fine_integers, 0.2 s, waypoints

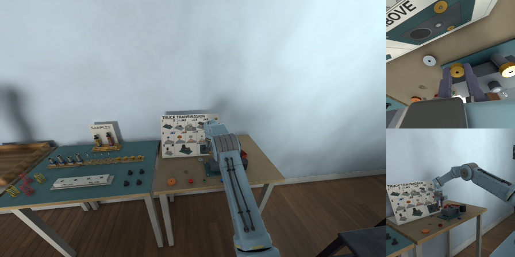R 742 -18 875, 0 0 -100, -21 -98 0, 23. Camera 30 175 1487, 86 -10 -51, -11 -99 0
74179,-1789,87461,-31223,3261,-69,2262

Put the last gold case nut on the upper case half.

72040,-2967,90962,-31210,-3299,-60,0
